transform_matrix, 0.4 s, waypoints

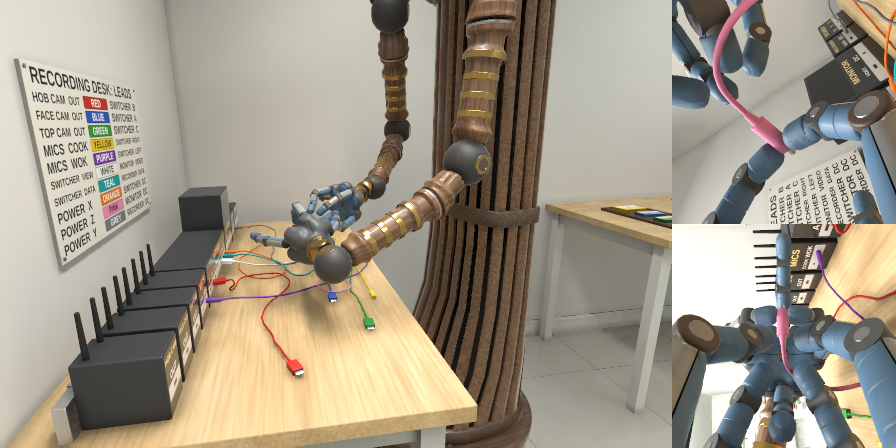R 434 -7 176, 85 50 -16, -45 56 -69, 31, tips 0 -25 179, 25 0 179, 0 25 179, -25 0 179. L 504 14 166, 1 -100 7, -14 -7 -99, 7, tips 0 13 162, 116 0 177, 0 -14 162, -115 0 177. Base. Camera 764 1042 436, -33 -91 -25, -94 35 -3
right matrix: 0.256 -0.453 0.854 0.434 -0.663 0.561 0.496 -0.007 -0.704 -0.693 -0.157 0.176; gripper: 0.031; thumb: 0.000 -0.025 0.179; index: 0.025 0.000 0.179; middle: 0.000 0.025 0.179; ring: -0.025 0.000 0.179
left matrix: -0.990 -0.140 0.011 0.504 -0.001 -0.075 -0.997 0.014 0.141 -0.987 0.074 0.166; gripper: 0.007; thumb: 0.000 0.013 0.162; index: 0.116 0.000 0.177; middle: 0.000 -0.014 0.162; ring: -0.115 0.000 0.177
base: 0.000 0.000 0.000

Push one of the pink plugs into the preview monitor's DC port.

right matrix: 0.256 -0.453 0.854 0.445 -0.662 0.562 0.496 -0.001 -0.704 -0.692 -0.156 0.175
left matrix: -0.990 -0.141 0.011 0.504 -0.001 -0.075 -0.997 0.014 0.141 -0.987 0.074 0.166; gripper: 0.000; thumb: 0.000 0.008 0.159; middle: 0.000 -0.006 0.157; ring: -0.116 0.000 0.176
